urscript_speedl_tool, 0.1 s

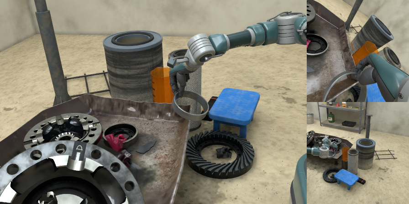R 62 517 1002, 0 100 0, -53 0 85, 2, tips 14 37 125, 23 53 125, 7 55 125, -10 43 56, -22 42 51. Camera 825, -3 48 88, 100 6 0

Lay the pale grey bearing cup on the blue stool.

speedl(in_tool([-0.228, 0.028, 0.019, 0.01, 0.00, 0.15]), a=5)
rq_move(255)
set_thumb([0.000, 0.000, 0.000])
set_index([0.000, 0.000, 0.000])
set_middle([0.000, 0.000, 0.000])
set_ring([0.000, 0.000, 0.000])
set_little([0.000, 0.000, 0.000])
